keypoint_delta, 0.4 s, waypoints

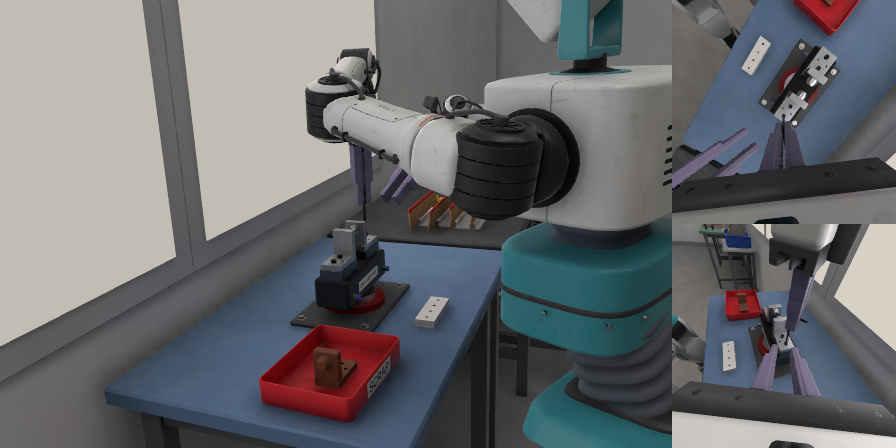R 101 304 1259, -61 58 -54, -66 0 75, 24. L 37 295 1219, 0 100 -1, -94 0 -34, 4. Base. Camera 1355, -2 27 96, 100 6 0

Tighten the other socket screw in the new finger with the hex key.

R500500500 L502493500502500507495500493 B500500500
